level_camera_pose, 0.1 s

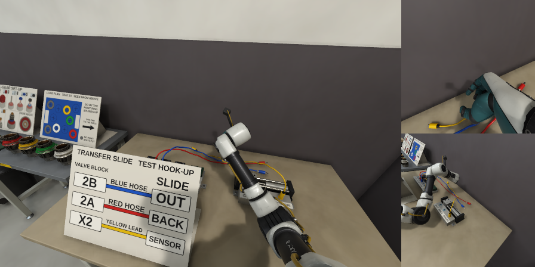R 125 419 645, -51 68 53, 77 8 64, 16, tips 15 25 124, 15 69 125, 6 44 74, -10 40 66, -21 39 60. Base. Head -31 28. Camera 561, 2 53 85, 100 -3 0
R531605411449568553577508564016t500500500i500500500m500500500r500500500l500500500 B500500500 E500500

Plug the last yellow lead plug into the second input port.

R522612417445569547570507571017m500500499
